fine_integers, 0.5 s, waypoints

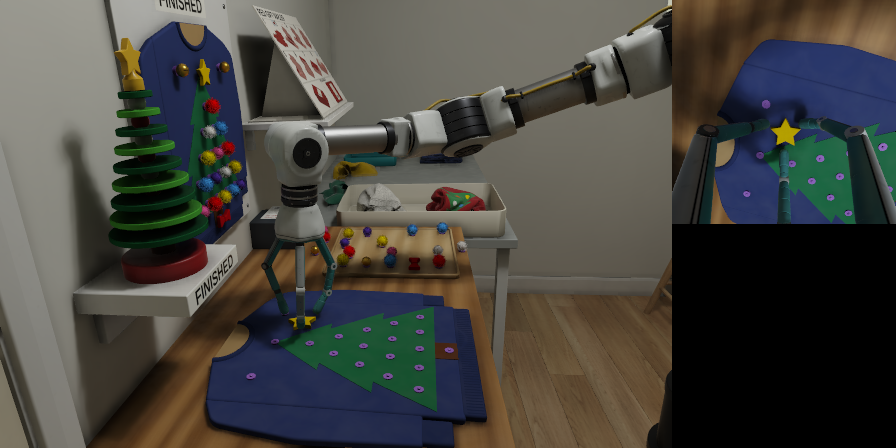R 676 -21 858, 7 1 -100, -96 28 -6, 52, tips 0 -32 199, 28 16 200, -29 17 199. Base. Camera 466 717 1281, 17 -93 -32, -98 -16 -6
67604,-2132,85770,-18467,24636,-461,5154,0,-3152,19928,2759,1626,19967,-2852,1654,19930,0,0,0

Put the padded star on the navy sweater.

67507,-2243,84657,-18441,24647,-427,4507,0,-2951,19928,2459,1426,19867,-2466,1387,19831,6,62,0
